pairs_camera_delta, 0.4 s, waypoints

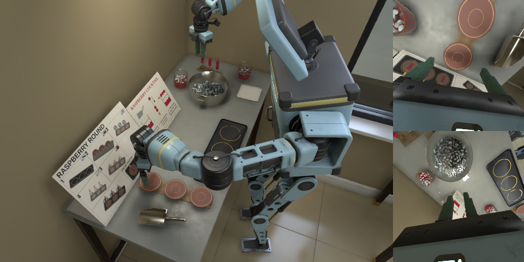R 18 -375 1412, -1 69 73, 66 55 -51, 24. L -193 165 1209, 0 67 74, -14 73 -67, 110. Base. Camera 1970, 1 -68 -74

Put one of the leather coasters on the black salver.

R: position x=+0 y=+0 z=-1 rotation rx=+0.0 ry=-0.2 rz=+0.0 | L: position x=-6 y=+1 z=+7 rotation rx=+0.1 ry=-0.4 rz=+0.3 | base forward=+0 left=+0 turn_left=+0.0
